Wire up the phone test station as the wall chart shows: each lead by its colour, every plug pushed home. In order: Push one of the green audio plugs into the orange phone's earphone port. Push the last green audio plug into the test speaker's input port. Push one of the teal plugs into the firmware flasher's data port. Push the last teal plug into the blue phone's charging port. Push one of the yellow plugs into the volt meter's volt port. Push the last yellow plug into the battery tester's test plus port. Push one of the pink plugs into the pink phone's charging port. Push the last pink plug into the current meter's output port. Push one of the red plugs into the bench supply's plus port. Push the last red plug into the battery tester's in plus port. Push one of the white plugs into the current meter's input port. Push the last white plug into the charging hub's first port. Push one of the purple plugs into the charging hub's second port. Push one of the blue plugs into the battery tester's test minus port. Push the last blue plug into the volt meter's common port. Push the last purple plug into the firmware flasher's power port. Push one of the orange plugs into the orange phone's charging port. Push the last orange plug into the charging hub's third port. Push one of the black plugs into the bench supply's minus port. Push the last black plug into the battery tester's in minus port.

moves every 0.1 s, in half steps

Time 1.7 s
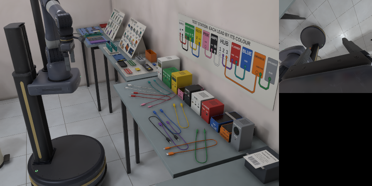C526 R408629601501600500503500400110e371550675

hold
B501498501
B503493502
B505486504
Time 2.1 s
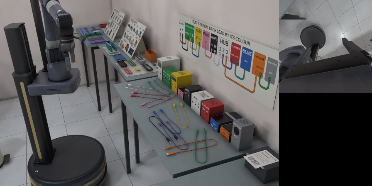C526 R410629600501600500503500400110e372550674

B508478507
B510471509
B513465511
B516459513
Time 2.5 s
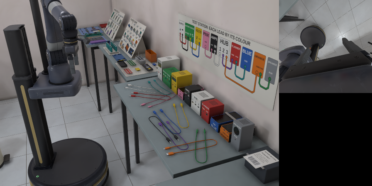C526 R418629589501600500506500400110e377550663

B518453515
B519449516
B521445518
B523441519
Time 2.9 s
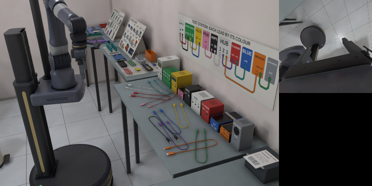C526 R433629569501600500511500401110e388550643

R502500499 B524438519
B525434521
B525434521
B525434521
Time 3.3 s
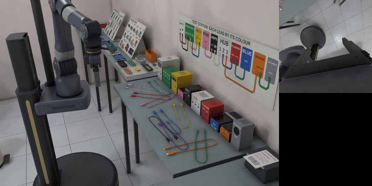C526 R452629547501600500518500402110e403550618

B526434521
B526434521
B525435521
B523439520
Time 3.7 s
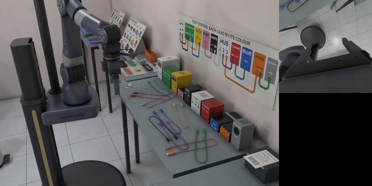C526 R474629526501600501524500403110e420550593

B522443518
B520447517
B518451516
B517456514
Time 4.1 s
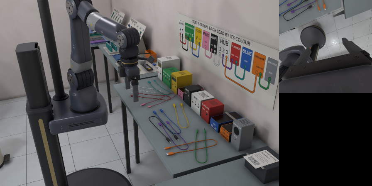C526 R492629510501600501529500404110e435550574

B515462512
B512468510
B509474508
B507481506
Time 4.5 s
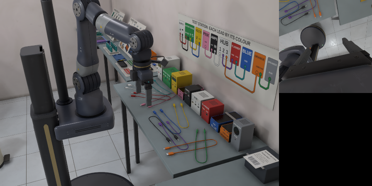C526 R502629501501600501531500405110e445550563

B504488504
hold
hold
hold
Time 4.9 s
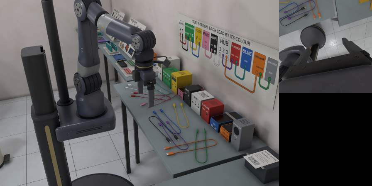C526 R504629500501600501532500405110e447550560

hold
hold
R500502500
R500512500e500512500
R498526501e500528500
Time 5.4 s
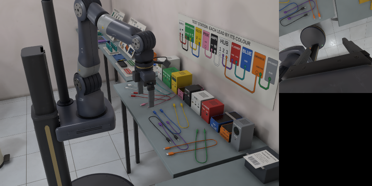C526 R504630500501600501532500405110e447551560

R498538501e500540500
R500548500e500542500
R501550502e502542499
R501544502e500542500
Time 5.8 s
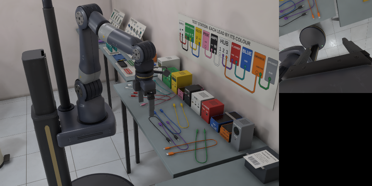C526 R504640500501600501532500405110e447559560

R500542500e500542500
R500542500e500542500
R500542500e500542500
R500538500e498542501
